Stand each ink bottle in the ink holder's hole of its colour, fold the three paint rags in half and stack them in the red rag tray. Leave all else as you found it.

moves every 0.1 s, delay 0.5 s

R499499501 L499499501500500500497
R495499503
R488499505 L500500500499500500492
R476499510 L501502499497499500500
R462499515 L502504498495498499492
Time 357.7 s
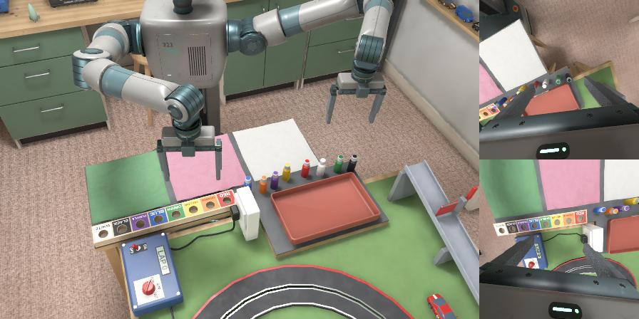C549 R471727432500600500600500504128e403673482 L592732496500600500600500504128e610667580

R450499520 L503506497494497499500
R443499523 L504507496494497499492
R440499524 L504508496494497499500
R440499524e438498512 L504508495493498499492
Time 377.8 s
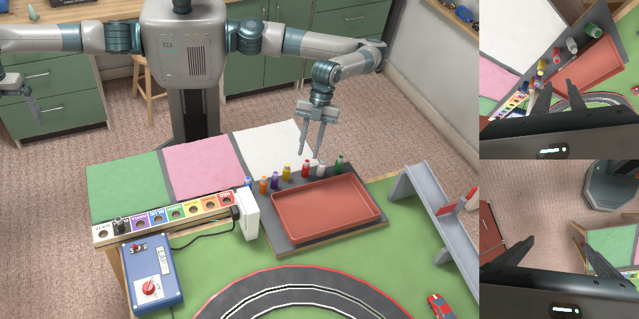C549 R332728485500600500600500504128e292695551 L562749475487590459595500469035e619713571

L529519512
L521525509
L511528505
L506530503
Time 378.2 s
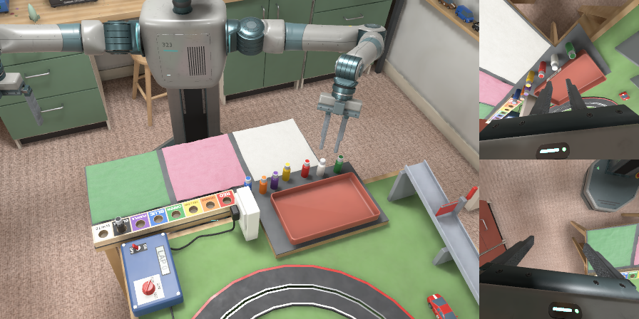C549 R332728485500600500600500504128e292695551 L579749481487590459595500469035e620709586

L502530501
L500531501
L500529501
L500528501
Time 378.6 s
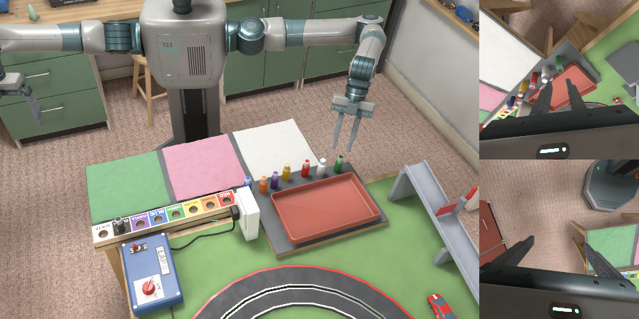C549 R332728485500600500600500504128e292695551 L588754485487590459595500469035e620707593

L500522501
L500516501
hold
hold
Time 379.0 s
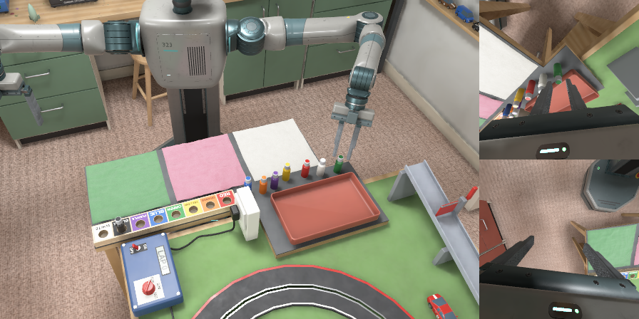C549 R332728485500600500600500504128e292695551 L589765485487591460595500469035e620707595

L499500501
L499499501500500500496
hold
L500499501500500500496
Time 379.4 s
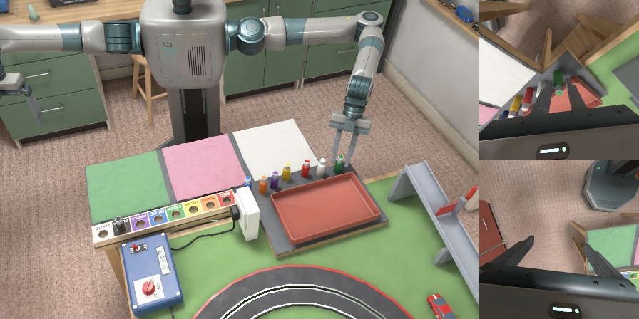C549 R332728485500600500600500504128e292695551 L589773485487591459595500469035e620707595

hold
L500499501500500500496
hold
L500499501500500500496
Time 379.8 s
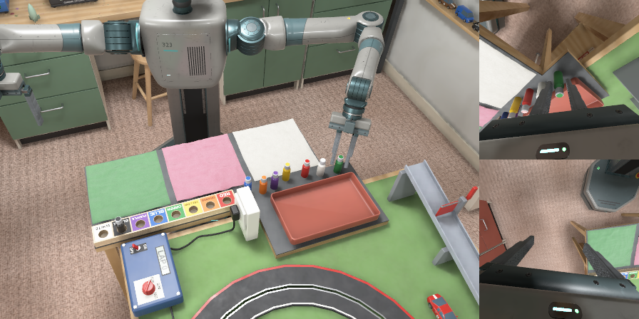C549 R332728485500600500600500504128e292695551 L589773485487591459595500469031e620707595

hold
hold
hold
hold
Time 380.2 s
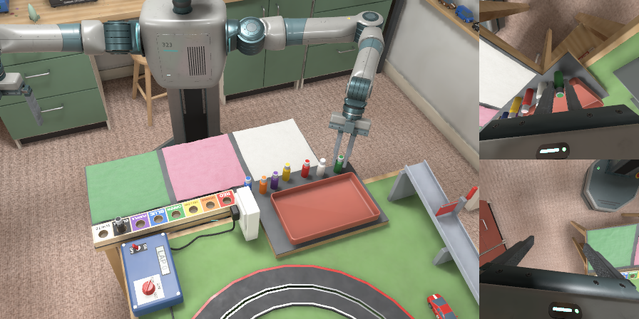C549 R332728485500600500600500504128e292695551 L589773485487591460595500469024e620707595

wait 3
L499500501
hold
hold
L499492501
L499484501500500501500
L499471500e501502500
L500461501e500502498
L500453500e501504496
L498449500
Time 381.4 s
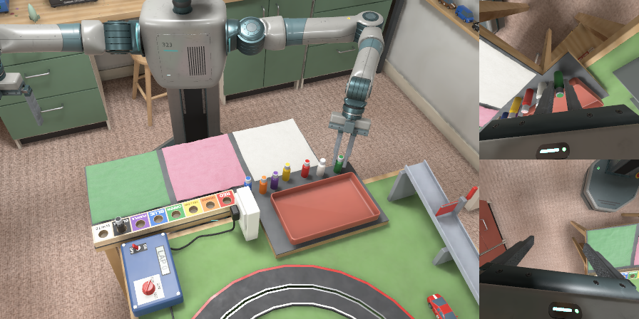C549 R332728485500600500600500504128e292695551 L589773485488591459595499470024e620707595

L488449496
L476452492
L459466486
L448481482
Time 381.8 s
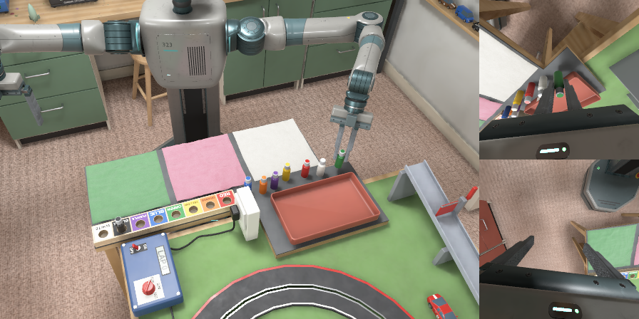C549 R332728485500600500600500504128e292695551 L589762485487590459595500470024e620707595

L440493479
L437498478
L436499478
L437499478
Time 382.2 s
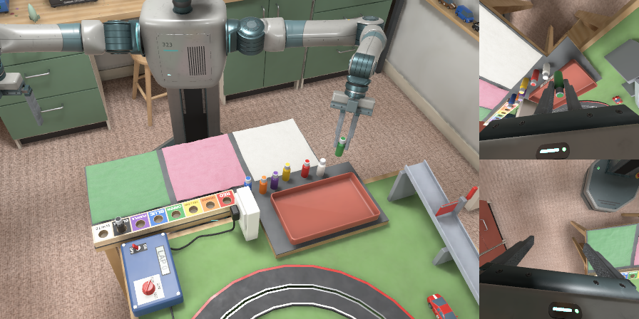C549 R332728485500600500600500504128e292695551 L583747483487590459595500470024e620709587

L437499478e482506434
L437499478
L437499478
L437499478
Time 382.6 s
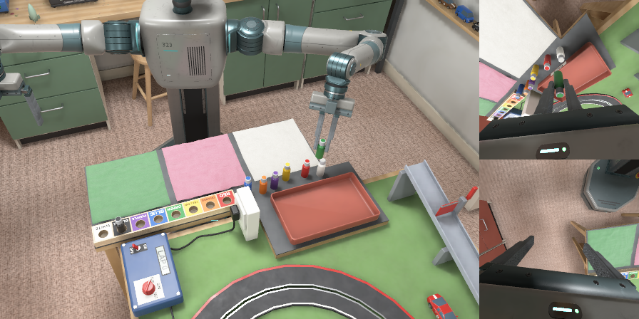C549 R332728485500600500600500504128e292695551 L563746476487591460595500470024e619712568

L437499478
L437499478
L437499478
L437499478
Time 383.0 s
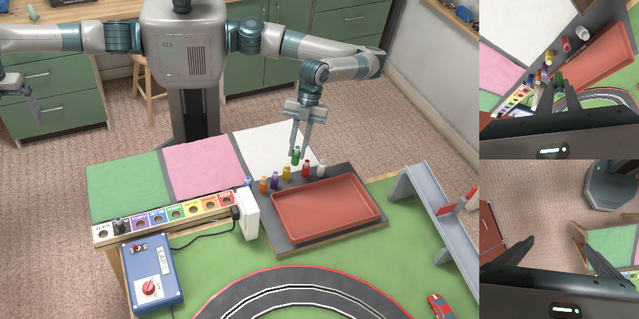C549 R332728485500600500600500504128e292695551 L543745468487590459595500470024e612714546

L437499478e454497446
L438499478
L438499478
L438499478
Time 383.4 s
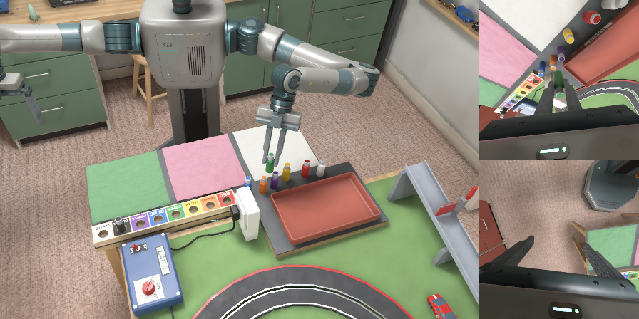C549 R332728485500600500600500504128e292695551 L522745460487591459595500470024e600715525

L438499479
L439499479
L443499480
L447499481
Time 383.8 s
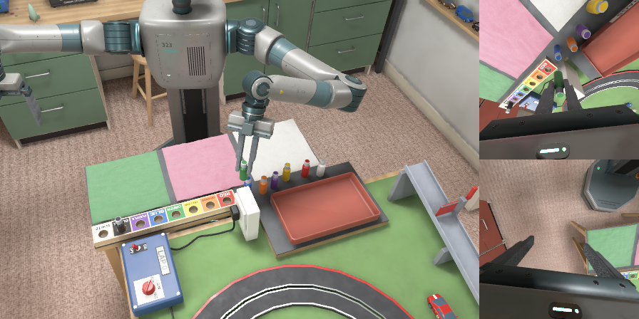C549 R332728485500600500600500504128e292695551 L501746452487591460595500470024e584714507

L452499483
L456499485
L460499487
L464500488
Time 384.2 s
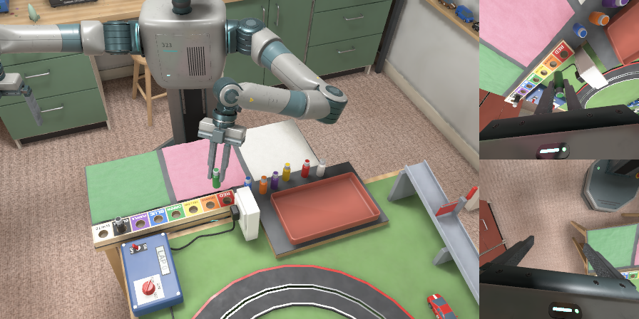C549 R332728485500600500600500504128e292695551 L481746444487591460595500470024e566714494

L468504489e467498489
L472509490e474500492
L478516493e479506494
L485522495
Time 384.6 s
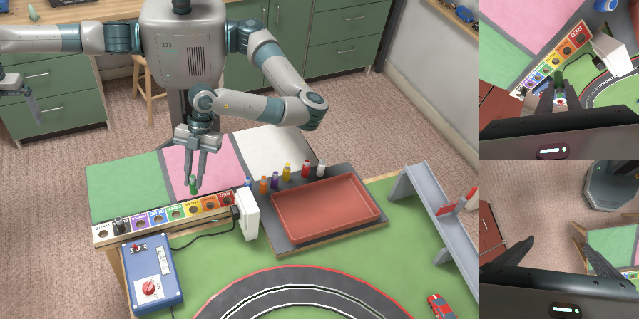C549 R332728485500600500600500504128e292695551 L466746438487591460595500470024e552713487

L492528498500500501500
L497530499
L500530501
L501528501
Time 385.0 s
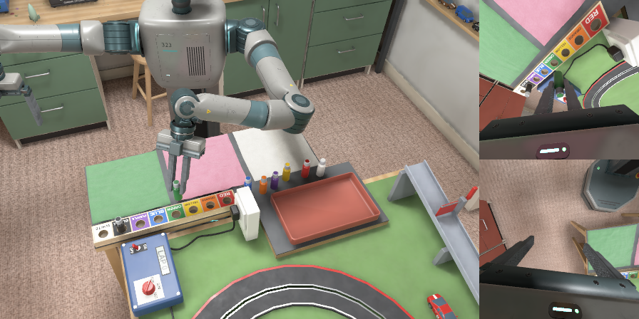C549 R332728485500600500600500504128e292695551 L456748435487590459595500470024e543712484

L501522501
L501516501
hold
hold
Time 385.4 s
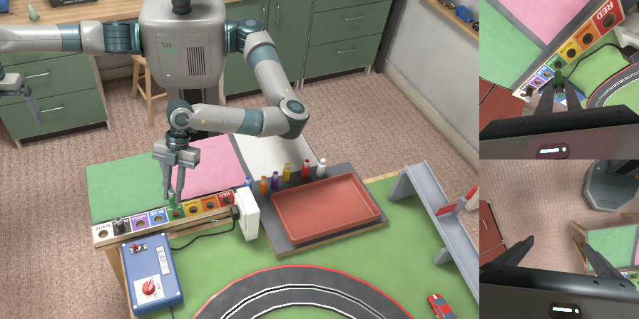C549 R332728485500600500600500504128e292695551 L453758434486590459595501470024e542719484

hold
hold
hold
hold
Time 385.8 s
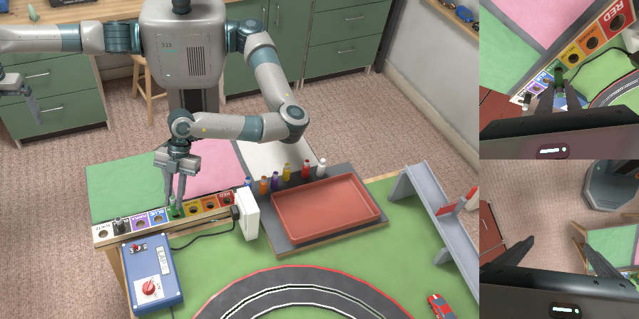C549 R332728485500600500600500504128e292695551 L453765434486590459595501470024e542723484

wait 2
L502500501
L502502501500500499500
L503505501
L502506501
L502506501
L501506501
L501506501
L501506501
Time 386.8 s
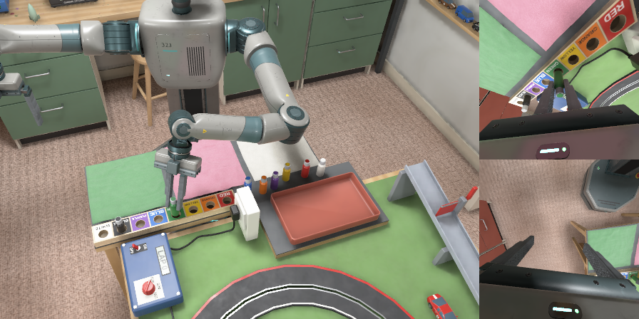C549 R332728485500600500600500504128e292695551 L454765434487591460595500470024e542723484

L501506501
L501506501
L501506501
L500506501
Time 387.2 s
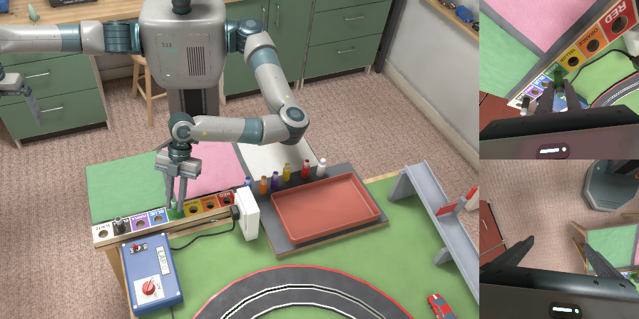C549 R332728485500600500600500504128e292695551 L454768434487591460595500470024e542725485

L500506501
L500505501
hold
hold
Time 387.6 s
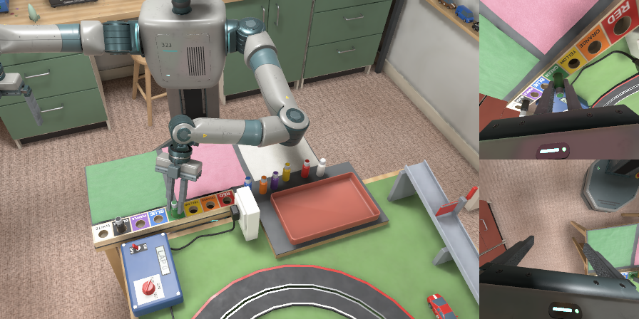C549 R332728485500600500600500504128e292695551 L454770434487591460595500470024e542726485

L501499501
hold
hold
hold
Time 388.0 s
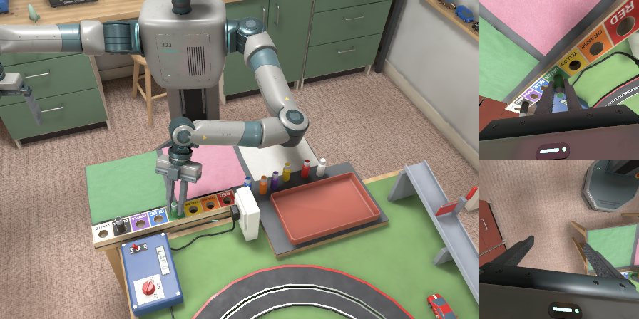C549 R332728485500600500600500504128e292695551 L454772434487590459595500470024e542727485

hold
hold
L501499501500500500511
hold
hold
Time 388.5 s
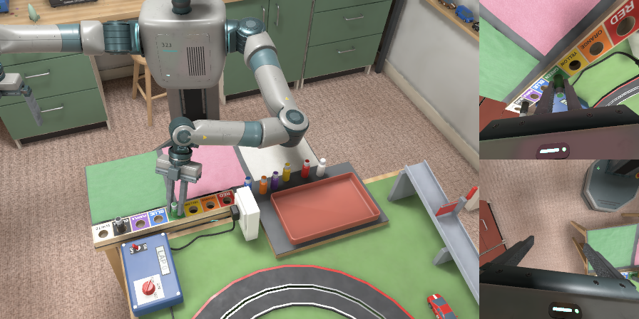C549 R332728485500600500600500504128e292695551 L454772434487591460595500470024e542727485

hold
hold
hold
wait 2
L501492501
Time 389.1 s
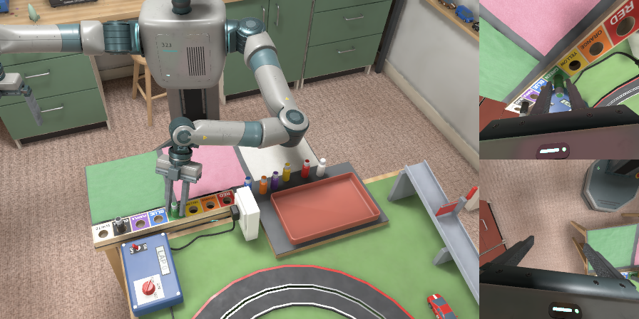C549 R332728485500600500600500504128e292695551 L454772434487591460595500470035e542727485

L500483501
L500471501
L501463501
L504456502
L509453503
L522459509500501500500
L536468514500502500500
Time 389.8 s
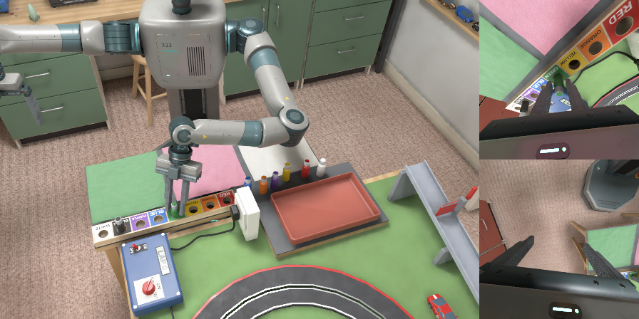C549 R332728485500600500600500504128e292695551 L454769434487591460595500470035e542725485

L549481520500503500500
L557490522500504500500e554497521
L560497524500504500500
L560499524501504500500
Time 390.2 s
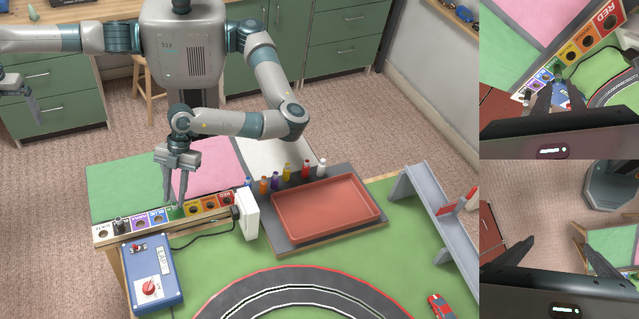C549 R331728485500600500600500504128e292695551 L455755434487591459595500470035e543717484

L560499524501504500500
L560499524
L561499525500503500500
L561499525500503500500
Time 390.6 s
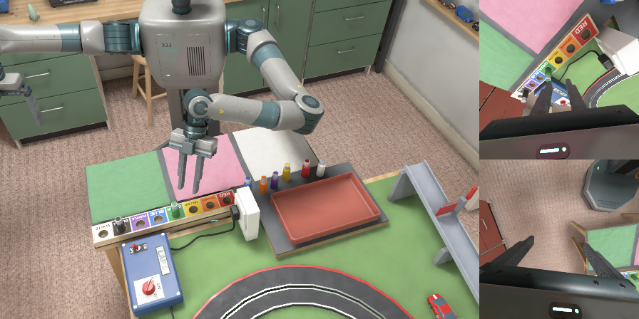C549 R332728485500600500600500504128e292695551 L470749440486590460594500467035e560716491

L561500525500504500500
L560499524501504499500
L560500524501504499500e548499552
L560499524501504500500
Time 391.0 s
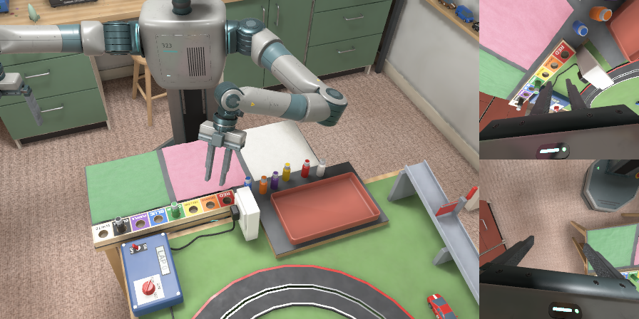C549 R332728485500600500600500504128e292695551 L490749448484590460593500463035e578717502

L560499524500504500500
L560499524500504500500
L560499525500504500500
L560500525500503500500
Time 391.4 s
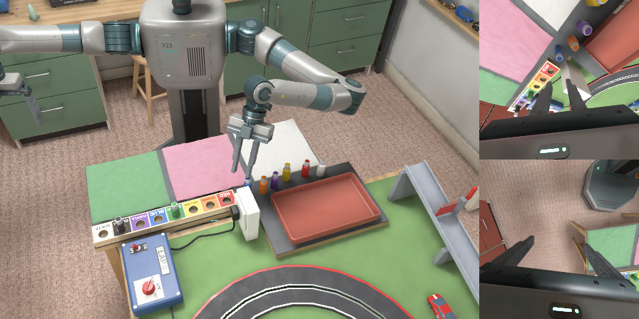C549 R332728485500600500600500504128e292695551 L510749456483590461591500459035e595718518

L560499524500503500500
L559499523500503500500
L556499522500503500500
L552499521500503500500
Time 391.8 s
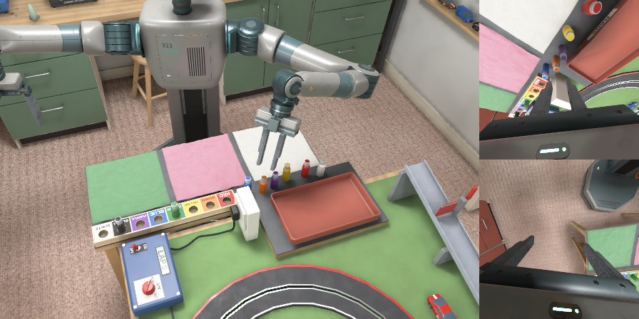C549 R332728485500600500600500504128e292695551 L529749464481591462589500454035e608717538

L548500520500503499500
L545501519500503499500
L541506517500503499500
L536512515
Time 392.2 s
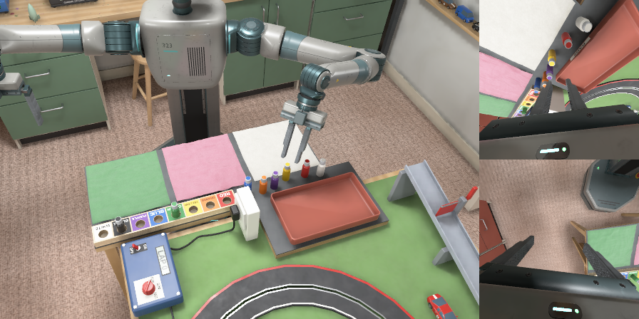C549 R332728485500600500600500504128e292695551 L548749471479590463587500451035e616715559

L527519511500502500500
L518525508
L510528505
L504530503
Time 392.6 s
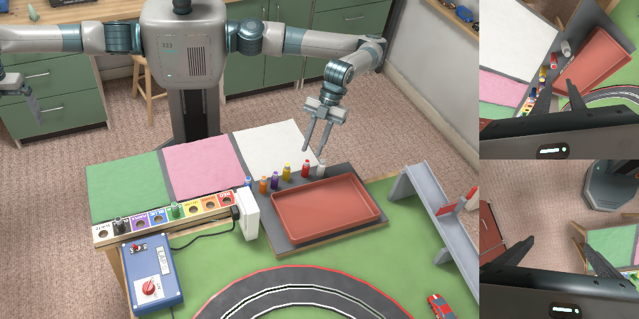C549 R332728485500600500600500504128e292695551 L564749478478591464585500448035e620713575

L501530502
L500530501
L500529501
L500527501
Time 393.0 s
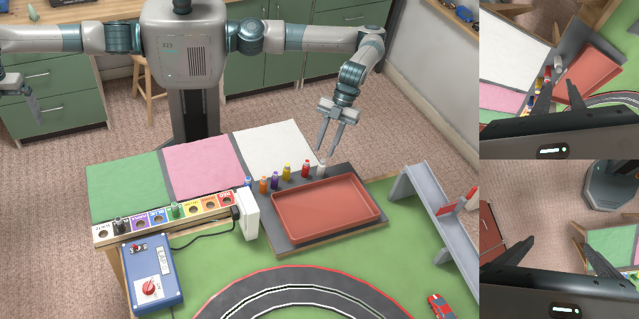C549 R332728485500600500600500504128e292695551 L573756481477591464584500446035e620711583

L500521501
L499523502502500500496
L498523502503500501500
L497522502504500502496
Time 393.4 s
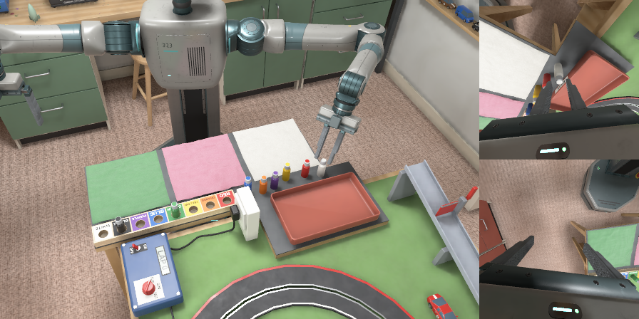C549 R332728485500600500600500504128e292695551 L573765482477591464584500446035e620711584

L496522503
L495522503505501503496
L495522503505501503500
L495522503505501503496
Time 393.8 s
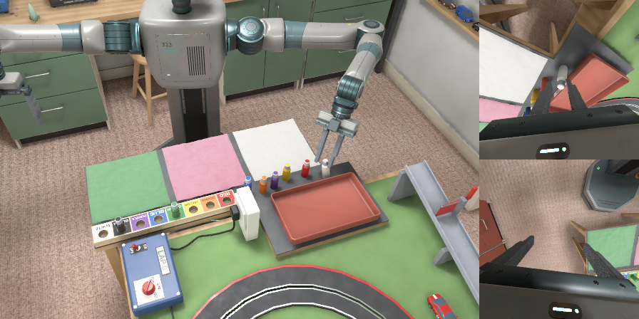C549 R331728485500600500600500504128e292695551 L574768481479590461584496447033e620711586

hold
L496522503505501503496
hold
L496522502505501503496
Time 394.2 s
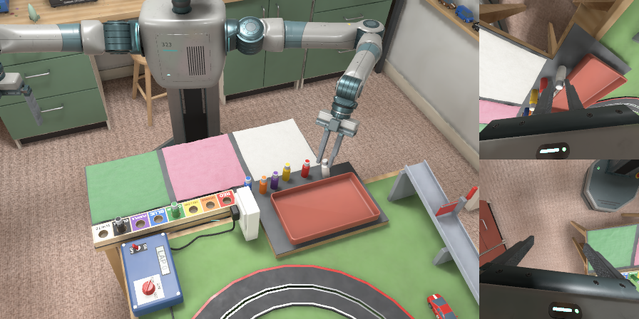C549 R331728485500600500600500504128e292695551 L575768481480590460585495447028e620711586

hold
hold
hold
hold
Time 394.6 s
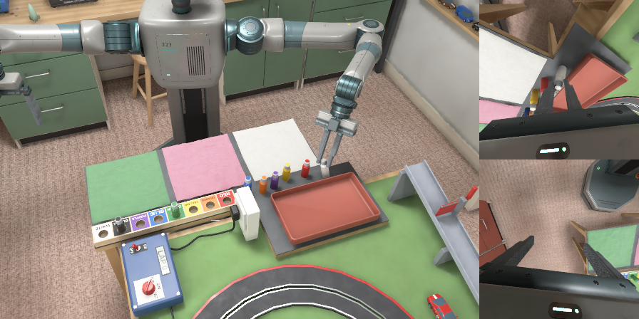C549 R331728485500600500600500504128e292695551 L574768481480590460585495447024e620711586

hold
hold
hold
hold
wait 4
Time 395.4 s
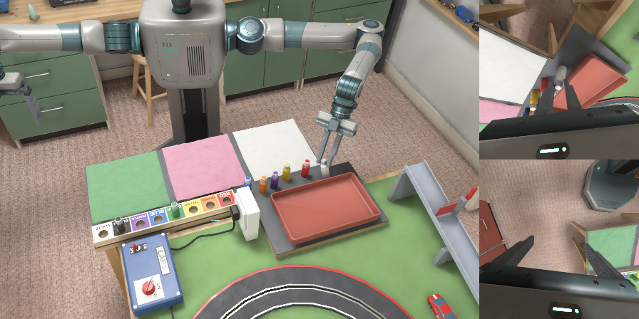C549 R331728485500600500600500504128e292695551 L574768481480590461585495447024e620711586

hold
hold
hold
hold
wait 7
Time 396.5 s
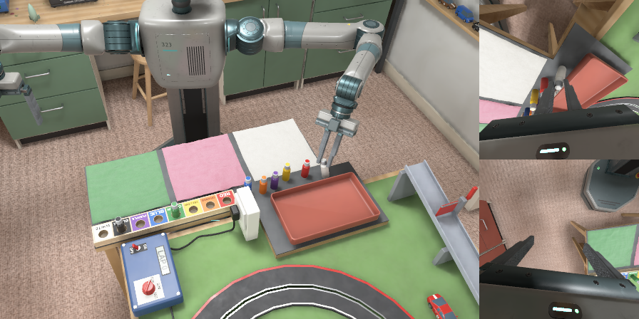C549 R331728485500600500600500504128e292695551 L575768481480590461585495447024e620711586

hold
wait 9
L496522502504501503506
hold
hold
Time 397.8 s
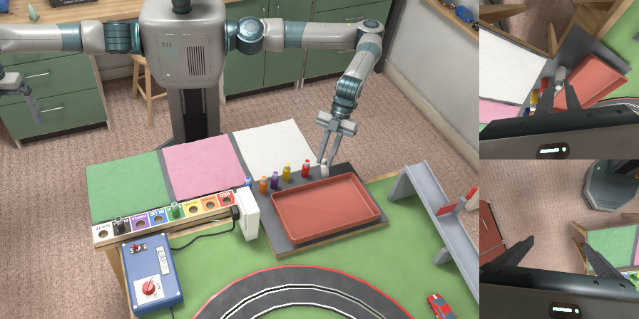C549 R331728485500600500600500504128e292695551 L575768481480590461585495447024e620711586

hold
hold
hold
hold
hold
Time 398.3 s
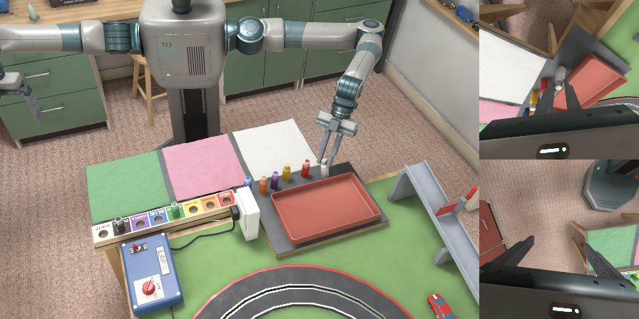C549 R331728485500600500600500504128e292695551 L575768481480590460585495447023e620711586

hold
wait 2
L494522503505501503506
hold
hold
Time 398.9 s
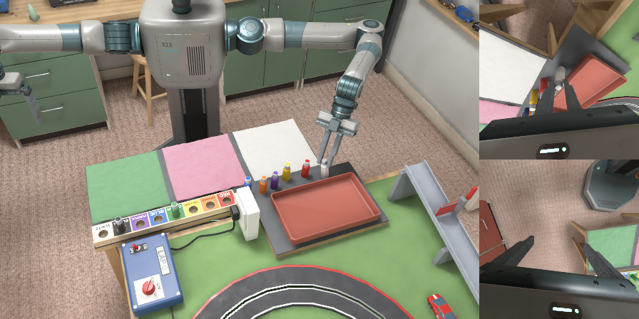C549 R331728485500600500600500504128e292695551 L575768481480590460585495447023e620711586

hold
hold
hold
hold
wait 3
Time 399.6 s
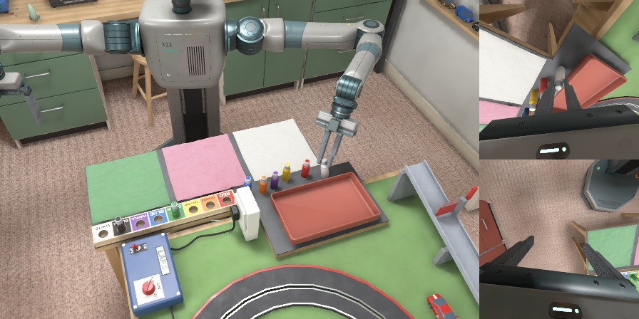C549 R331728485500600500600500504128e292695551 L575768481481590460585495447023e620711586

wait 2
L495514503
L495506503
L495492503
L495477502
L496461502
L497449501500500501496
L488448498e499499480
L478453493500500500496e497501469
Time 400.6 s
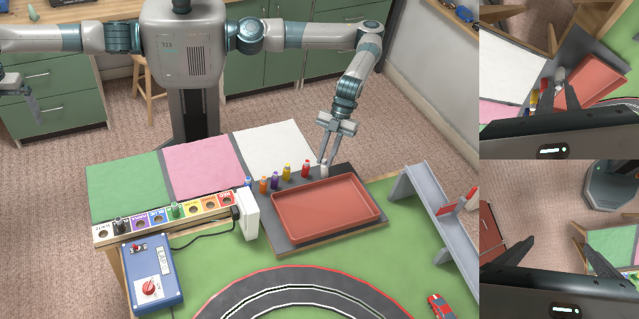C549 R332728485500600500600500504128e292695551 L575768481480590462584496447023e620711585

L478469493e497502471
L486484495500500500497e498502480
Le499501492
L499499501500500501497
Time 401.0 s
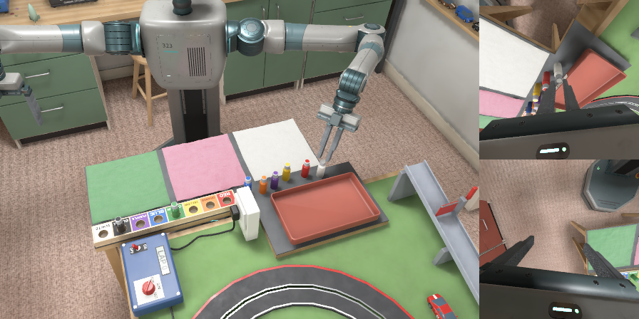C549 R332728485500600500600500504128e292695551 L573756481478591464584499446015e620711582

hold
L500500501
hold
R500499501 L500499501500500500509
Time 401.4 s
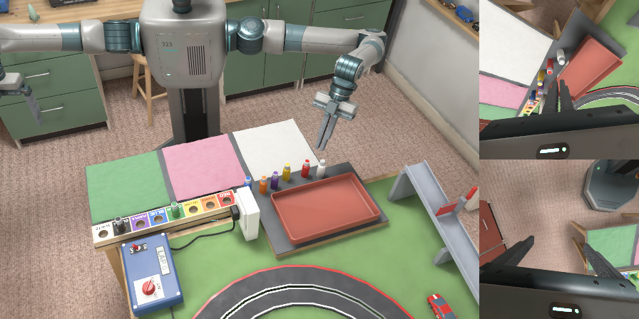C549 R332728484500600500600500504128e292695551 L567746479478591464584499446006e620712575

L501503502
L504510502500500500516
L508519503
L512525504500500500511
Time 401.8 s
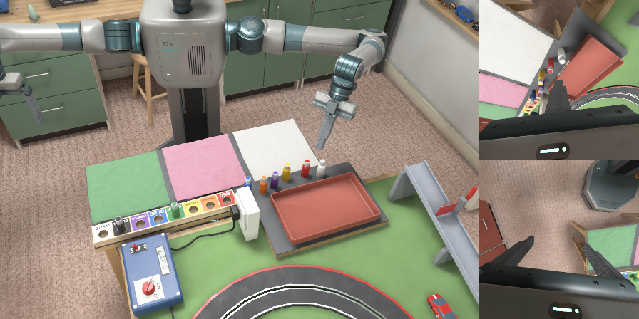C549 R332728485500600500600500504128e292695551 L567746479477591465584500446000e620711575

R500500501 L513527504
L512526504499500500504
L509521503
L506514503
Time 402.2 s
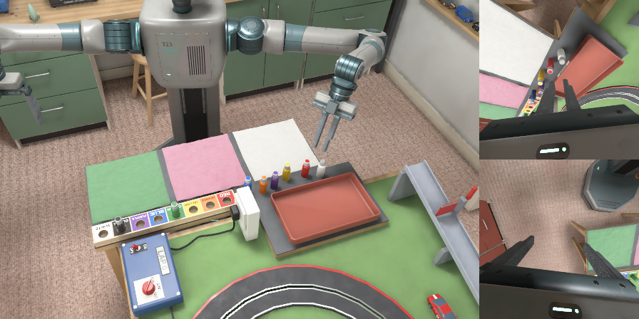C549 R332727485500600500600500504128e292695551 L568747479477591465584500446024e620711576

L503508502
hold
L501501501
hold
